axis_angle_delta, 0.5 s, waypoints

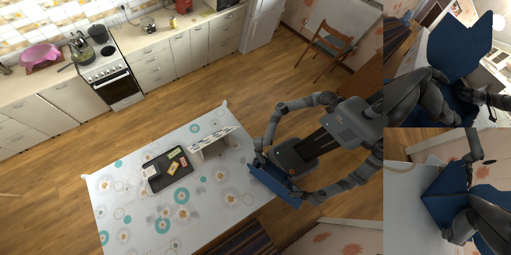R 662 -63 23, 62 22 -75, -26 96 7, 14, tips 13 30 122, 25 58 122, 6 62 123, -14 64 121. L 566 128 81, 3 -99 -11, -99 -4 11, 53, tips 16 1 124, 28 -92 125, 6 -44 75, -13 -40 67. Base. Camera 1182 34 1403, -13 -43 -89, -90 42 -7

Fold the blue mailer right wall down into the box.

right position: 0.1 -0.2 -1.7; rotation: 0.48 -0.84 0.25 2.6; gripper: 2.0; thumb: 0.3 -0.1 0.1; index: 0.0 0.6 0.2; middle: 0.0 0.3 0.1; ring: 0.0 0.2 0.0
left position: 0.3 -0.1 -0.2; rotation: 0.23 0.97 0.00 0.2; gripper: 5.2; thumb: 0.0 0.0 0.0; index: 0.0 -0.1 0.0; middle: 0.0 0.0 0.0; ring: 0.0 0.1 0.0
base: 0.0 0.0 0.0
